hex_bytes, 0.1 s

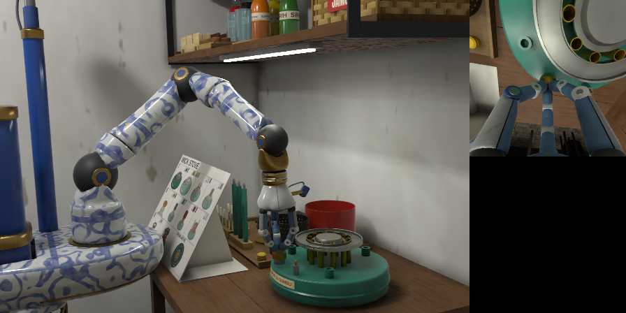R 93 392 1226, 4 100 0, 6 0 -100, 5, tips 0 -10 146, 9 5 147, -9 5 147. Base. Camera 500, 0 14 99, 100 3 0

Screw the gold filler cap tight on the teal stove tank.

8028018047FC7FF534F72800800800800800800800800800800800800
